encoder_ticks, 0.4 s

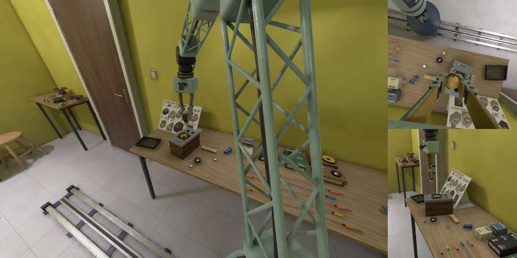R joints 7 24 96 1 59 -142, 766 -79 346, 2 2 -100, 72 70 3, 31. Torso joints 31. Base. Head -24 32. Camera 62 174 722, 77 -34 -54, -40 -92 0
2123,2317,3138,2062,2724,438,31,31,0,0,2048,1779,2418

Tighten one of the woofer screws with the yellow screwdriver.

2106,2348,3101,2050,2741,197,22,31,0,0,2048,1780,2418
